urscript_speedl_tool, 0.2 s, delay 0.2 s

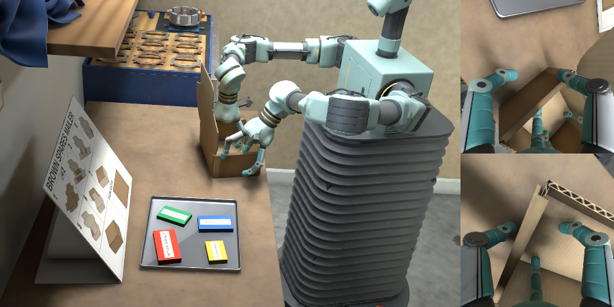R 51 918 1593, -1 100 6, 13 6 -99, 79, tips 0 -47 147, 41 24 146, -44 21 146. L 89 875 1398, -50 86 -11, -83 -51 -21, 71, tips 0 44 147, 38 -22 147, -37 -21 147. Base. Camera 1787, 4 52 85, 100 -8 0

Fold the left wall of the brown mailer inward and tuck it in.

speedl(in_tool([0.000, 0.000, 0.000, 0.00, 0.00, 0.00]), a=5) # right
rq_move(110) # right
set_thumb([0.000, 0.000, 0.000]) # right
set_index([0.000, 0.000, 0.000]) # right
set_middle([0.006, 0.006, 0.000]) # right
speedl(in_tool([0.007, 0.001, -0.013, -0.13, -0.02, 0.11]), a=5) # left
rq_move(129) # left
set_thumb([0.000, 0.000, 0.000]) # left
set_index([0.000, 0.000, 0.000]) # left
set_middle([0.000, 0.000, 0.000]) # left
set_base([0.000, 0.000, 0.00])
